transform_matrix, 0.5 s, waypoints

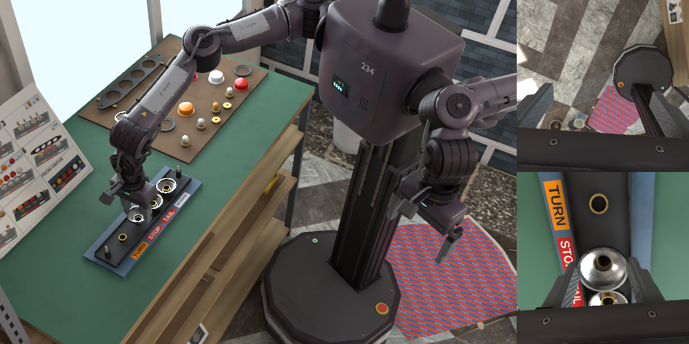R 629 -217 60, 0 0 -100, 41 -91 0, 54. L 340 384 408, 0 0 -100, 0 -100 0, 110. Base. Camera 991 677 1247, -44 -51 -74, -79 61 5
right matrix: 0.913 0.408 0.000 0.629 0.408 -0.913 0.001 -0.217 0.001 -0.001 -1.000 0.060; gripper: 0.054
left matrix: 1.000 0.000 -0.002 0.340 0.000 -1.000 -0.003 0.384 -0.002 0.003 -1.000 0.408; gripper: 0.110
base: 0.000 0.000 0.000

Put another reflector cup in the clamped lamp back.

right matrix: 0.913 0.407 0.000 0.629 0.407 -0.913 0.001 -0.218 0.001 -0.001 -1.000 0.057; gripper: 0.048
left matrix: 1.000 0.000 -0.001 0.340 0.000 -1.000 -0.002 0.383 -0.001 0.002 -1.000 0.408
